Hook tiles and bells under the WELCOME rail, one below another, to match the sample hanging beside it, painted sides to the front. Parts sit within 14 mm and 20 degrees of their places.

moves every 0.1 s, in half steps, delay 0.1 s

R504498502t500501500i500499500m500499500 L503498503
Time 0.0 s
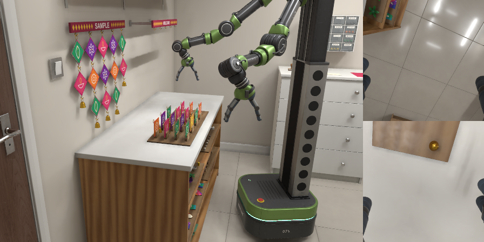C519 R510611800500600500400500493126t500425646i512574647m488574647e574525794 L568611581500600500600500507126t500575645i512426647m488426647e611537639

R507502499497498500500t500509500i500491500m500491500
R513506494492494499500t500512500i500488500m500488500
R521512490482486497500t500511500i500489500m500489500
R525516483473478497500t500510499i500490499m500490499
R524512476466468500500t500511500i500489500m500489500
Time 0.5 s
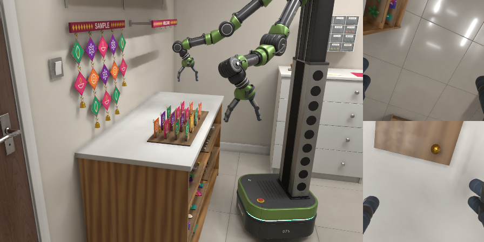C519 R512612798501600494401501488107t500437646i512561647m488561647e575526795 L568611581500600500600500507126t500575645i512426647m488426647e611537639

R518506471457462505500t500511500i500489500m500489500
R504488468452454515500t500512500i500488500m500488500
R485466471449450523500t500511500i500489500m500489500
R472444474451446532500t500511500i500489500m500489500
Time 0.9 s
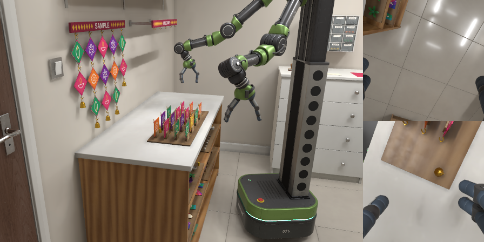C519 R513613793501596471406491467079t500451646i512547647m488547647e579530796 L568611581500600500600500507126t500575645i512426647m488426647e611537639

R459424480455446539500t500511500i500488500m500488500
R456408486461444544500t500512500i500488500m500488500
R454394492468444549500t500512500i500488500m500488500
R458382497475442554500t500512500i500488500m500488500
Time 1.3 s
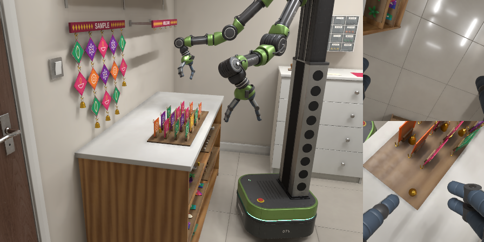C519 R506600788494585447425461446052t500465646i512534647m488534647e582533798 L568611581500600500600500507126t500575645i512426647m488426647e611537639

R464374502479442555500t500504499i500496499m500496499
R474370507485442556500t500513497i500490498m500490498
R482364510489444557500t500504499i500497499m500497499
R495364512496444559500t500512497i500491498m500491498
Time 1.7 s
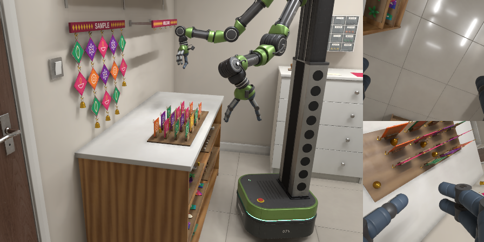C519 R500579788489575435463436433031t500476644i512524646m488524646e585535800 L568611581500600500600500507126t500575645i512426647m488426647e611537639

R505364515501442560500t500498501i500501501m500501501
R516364515507442557500
R526368517513444558500
R535372520517444557500t500497501
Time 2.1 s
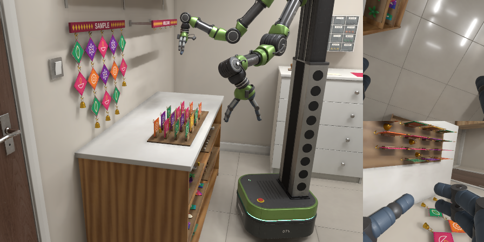C519 R500557790486572432509432427029t500477645i512523646m488523646e589538801 L568611581500600500600500507126t500575645i512426647m488426647e611537639

R544378520522444555500
R554386522527446553500
R559392523532448552500
R563402524535450549500
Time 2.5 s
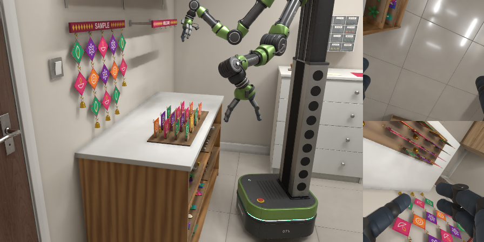C519 R507537794484576437551452429031t500476645i512524647m488524647e592540802 L568611581500600500600500507126t500575645i512426647m488426647e611537639

R565412526538452547500
R561428524535458541500
R554440522534464534500
R544456517528472526500
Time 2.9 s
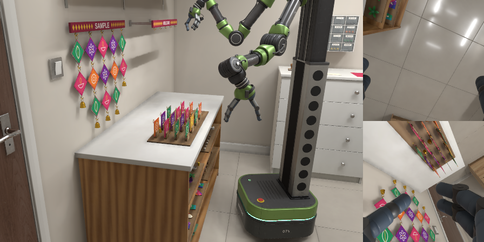C519 R517522798478583449578484439031t500476645i512524647m488524647e595542803 L568611581500600500600500507126t500575645i512426647m488426647e611537639

R534470515521480519500
R522482510513488512500
R512492508507494505500
hold
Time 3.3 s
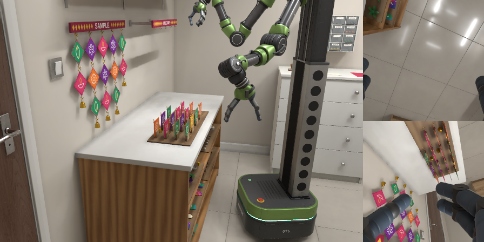C519 R522518800474586457585500447031t500476645i512524647m488524647e596542803 L568611581500600500600500507126t500575645i512426647m488426647e611537639

hold
hold
R503498500
hold
B500498505
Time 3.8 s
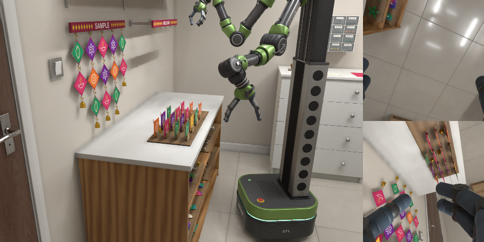C519 R522517800474587457585500448031t500476645i512524647m488524647e596542803 L568611581500600500600500507126t500575645i512426647m488426647e611537639

B500492519
B500484537
R502500506 L503496503 B501477552
B501472562
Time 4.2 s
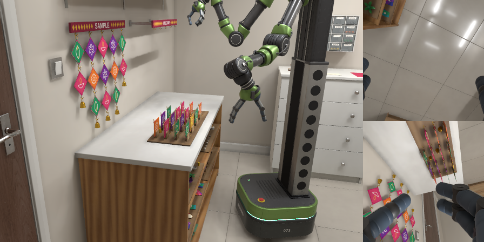C519 R518517793477587456589500454031t500476645i512524647m488524647e589542802 L580612578500600500599500514126t500575645i512426647m488426647e620537640

B501471566
B501472563
B501476554
B501482541
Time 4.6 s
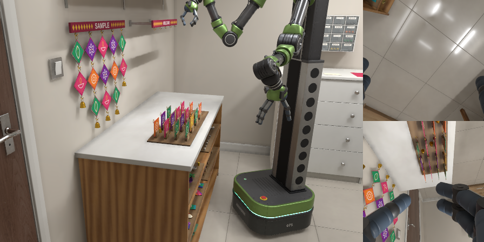C519 R508517777486587452596500471031t500476645i512524647m488524647e577542798 L609611577500600500595500532126t500575645i512426647m488426647e636537644

B501491523
hold
hold
hold
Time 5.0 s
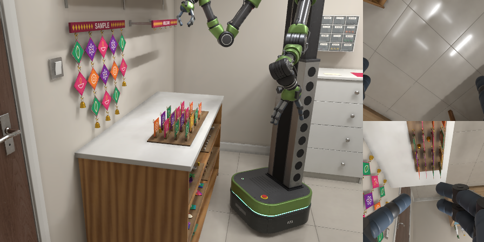C519 R505518771489587451597500477031t500476645i512524647m488524647e574542797 L617611577500600500593500538126t500575645i512426647m488426647e640537645

hold
hold
hold
hold
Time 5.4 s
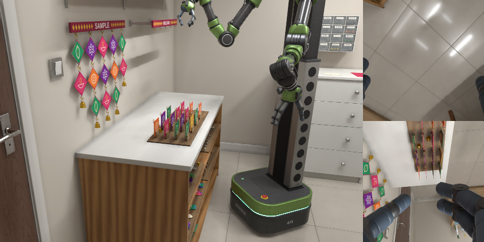C519 R506517770488587451597500477031t500476645i512524647m488524647e575542797 L618611577500600500593500538126t500575645i512426647m488426647e640537645

hold
hold
hold
R503500503 L501500502
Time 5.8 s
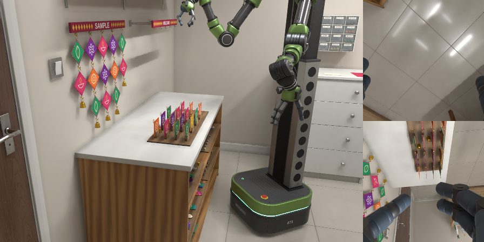C519 R505517771489587451597500477031t500476645i512524647m488524647e575542797 L617611577500600500593500538126t500575645i512426647m488426647e640537645

R503506503e499506498 L503504503e497504497
R503514503e499514498 L503512503e497512497
R503524503e499524498 L503522503e499524498
R501532502e497532500 L501530502e497532497
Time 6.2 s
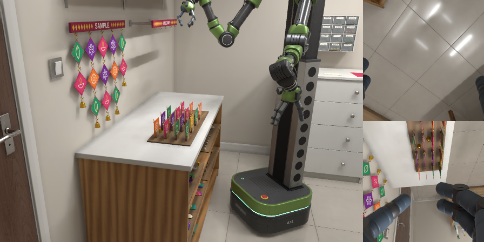C519 R506519771489587451597500477031t500476645i512524647m488524647e575544797 L618613577500600500593500538126t500575645i512426647m488426647e640538645

R501540502e497542500 L501540502e497540497
R501548502e499548498 L501548502e497546497
R503556503e503554500 L501556502e497548497
R503564503e508558501 L501564502e496548495
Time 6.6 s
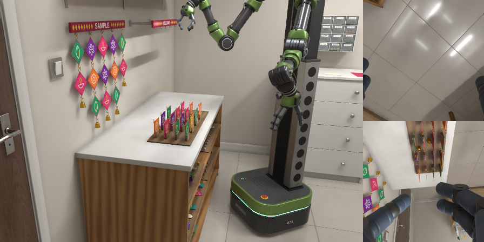C519 R506526771489587451597500477031t500476645i512524647m488524647e575552797 L618620577500600500593500538126t500575645i512426647m488426647e640546645

R501562504e506558500 L501560502e496550495
R501558504e503556500 L501556504e497552497
R503554503e500554500 L501552504e499552498
R501554502e499554498 L501552504e497550497
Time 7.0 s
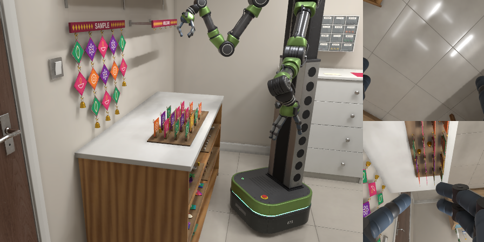C519 R506536771489587451597500477031t500476645i512524647m488524647e576562797 L617630577500600500593500538126t500575645i512426647m488426647e640555645

R501554502e499554498 L501552502e497550497
R501554502e499554498 L501552502e497552497
R503552503e497554500 L501550502e497552497
R503552503e499554498 L501552502e497552497
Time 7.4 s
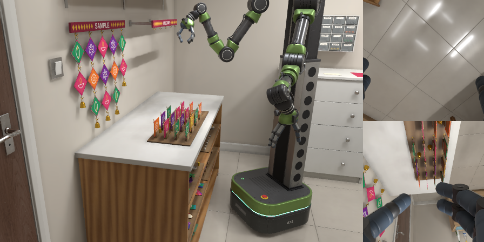C519 R505546771489587451597500477031t500476645i512524647m488524647e576571797 L617639577500600500593500538126t500575645i512426647m488426647e640564645

R503552503e497552500 L501552502e499552498
R503554503e500554500 L501554502e497552497
R501554502e499554498 L501552502e499552498
R501552502e497552500 L501550502e499552498
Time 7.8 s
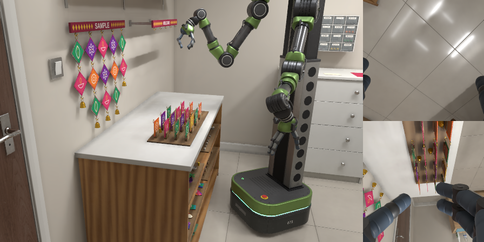C519 R506555771489587451597500477031t500476645i512524647m488524647e576580797 L617649577500600500593500538126t500575645i512426647m488426647e640573645

R501550502e496552498 L501548502e499552498
R503552503e499554498 L503552503e499552498
R503554503e500554500 L503552503e499552498
R503552503e499554498 L503552503e499552498
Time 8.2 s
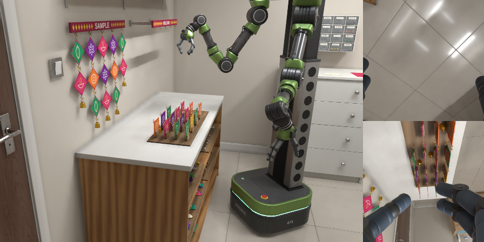C519 R506564771489587451597500477031t500476645i512524647m488524647e576589797 L617657577500600500593500538126t500575645i512426647m488426647e640582645

R501554502e500554500 L501552502e497552497
R501552502e497554500 L501552502e497552497
R501554502e499554498 L500554503e497552497
R501552502e497552500 L500550503e499552498
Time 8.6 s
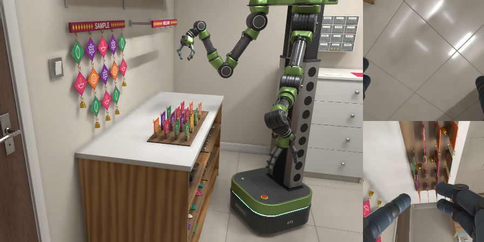C519 R506573771489587451597500477031t500476645i512524647m488524647e576598797 L618666577500600500593500538126t500575645i512426647m488426647e640591645

R503552503e500552500 L501552502e499552498
R501554504e500554500 L501552502e499552498
R501554504e499554498 L501552502e499552498
R501552502e497554500 L501550502e499552498
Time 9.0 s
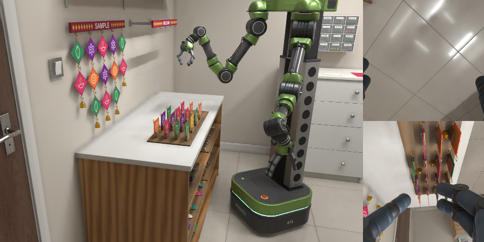C519 R506582771489587451597500477031t500476645i512524647m488524647e576607797 L618676577500600500593500538126t500575645i512426647m488426647e640600645

R501552502e499554498 L501552502e499552498
R501552502e499554498 L501552502e499552498
R501552502e499554498 L501552502e499552498
R501552502e499554498 L501550502e499552498
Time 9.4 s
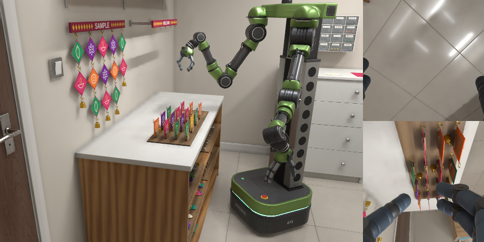C519 R506591771489587451597500477031t500476645i512524647m488524647e576616797 L618685577500600500593500538126t500575645i512426647m488426647e640609645

R501552502e499554498 L501550502e499552498
R501552502e499554498 L501552502e499552498
R503550503e496552498 L501548502e499554498
R503544503e492550499 L501542502e498556501
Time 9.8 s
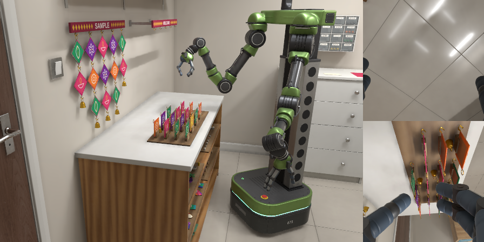C519 R506600771489587451597500477031t500476645i512524647m488524647e576625797 L618693577500600500593500538126t500575645i512426647m488426647e640618645

R503534503e492540499 L501534502e498548501
R501524502e493528498 L501524502e500534500
R501514502e497516500 L501514502e499516498
hold
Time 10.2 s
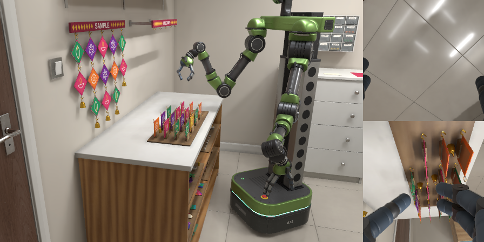C519 R506605771488587451597500477031t500476645i512524647m488524647e574630797 L617699577500600500593500538126t500575645i512426647m488426647e640625645

hold
hold
hold
R501504486
R502506469
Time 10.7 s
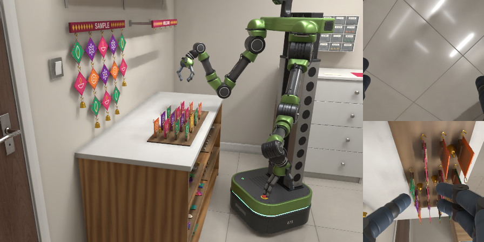C519 R506606771489587451597500477031t500476645i512524647m488524647e575631797 L618700577500600500593500538126t500575645i512426647m488426647e640625645

R503508439
R505512414
R507514388
R508518374
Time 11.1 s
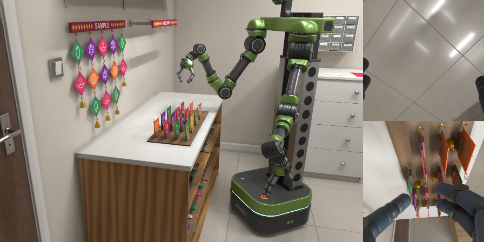C519 R506608760489587451597500477031t500476645i512524647m488524647e576631790 L618700577500600500593500538126t500575645i512426647m488426647e640625645

R508518366
R508520363
R507520362
R507520362
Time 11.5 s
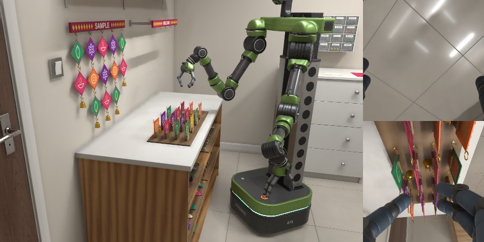C519 R507611738489587452597500477031t500476645i512524647m488524647e579631779 L618700577500600500593500538126t500575645i512426647m488426647e640625645

R507518362
R508518363
R508518363
R508520363
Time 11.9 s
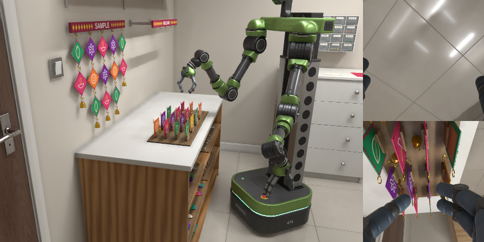C519 R508614714489587452597500477031t500476645i512524647m488524647e580628768 L618700577500600500593500538126t500575645i512426647m488426647e640625645

R507520362
R507518362
R507518362
R508518363
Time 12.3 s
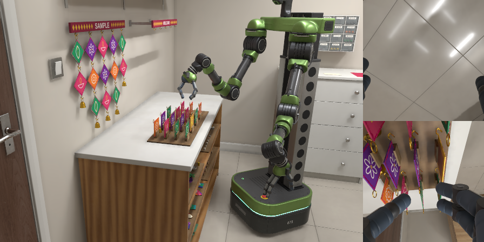C519 R508618691489587452597500477031t500476645i512524647m488524647e581623757 L618700577500600500593500538126t500575645i512426647m488426647e640625645

R507518364
R507520367
R507534383
R507548407
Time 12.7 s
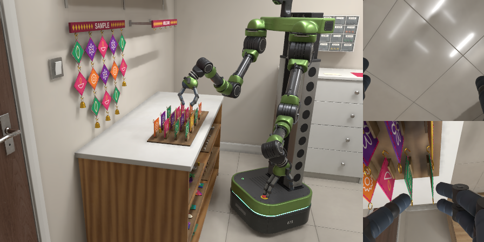C519 R509621667489587452597500477031t500475645i512524647m488524647e581615746 L618700577500600500593500538126t500575645i512426647m488426647e640625645

R504554444498502501500
R502550472
R501532492
R501516502
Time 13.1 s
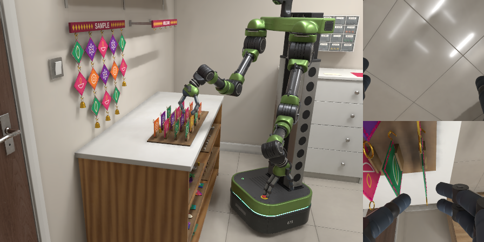C519 R510630657488587452597500476031t500476645i512524647m488524647e582614744 L618700577500600500593500538126t500575645i512426647m488426647e640625646

hold
hold
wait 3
R502498506
hold
